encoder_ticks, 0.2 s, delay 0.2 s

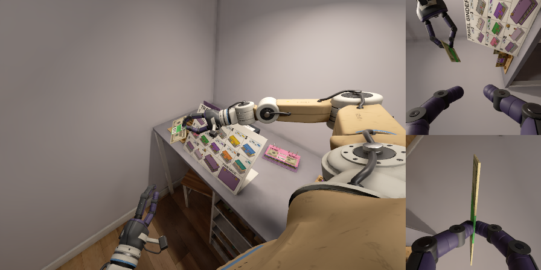R joints 61 80 -77 108 -9 9 72, 497 -325 314, 73 59 -35, 21 28 93, 0, tips 0 -6 144, 0 6 146. L joints 31 14 -93 101 40 -16 26, 368 -106 231, 66 -75 0, 0 0 -100, 24, tips 0 21 146, 0 -20 146. Torso joints 699. Base. Head -40 39. Camera 73 -56 670, 59 -50 -63, -65 -76 0
2744,2963,1174,3280,1943,2148,2866,0,0,-6,144,0,6,146,2398,2211,987,3196,2498,1861,2339,24,0,21,146,0,-20,146,699,0,0,2048,1591,2492

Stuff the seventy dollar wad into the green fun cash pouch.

2744,2963,1175,3280,1942,2148,2866,0,0,22,126,0,-35,112,2398,2211,987,3196,2498,1861,2339,24,0,22,145,0,-20,146,699,-18,5,2048,1592,2492
